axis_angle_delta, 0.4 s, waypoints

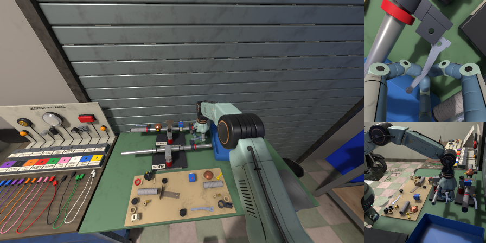R 629 68 109, -3 0 -100, 98 20 -3, 10, tips 0 -14 132, 11 7 132, -10 5 131. Base. Camera 58 207 740, 77 -2 -64, -3 -100 0

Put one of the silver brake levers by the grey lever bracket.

position: -0.3 -0.9 -0.1; rotation: 0.49 -0.71 0.51 2.2; gripper: 0.0; thumb: 0.0 0.5 -0.3; index: -0.1 -0.4 -0.2; middle: 0.1 -0.3 -0.1
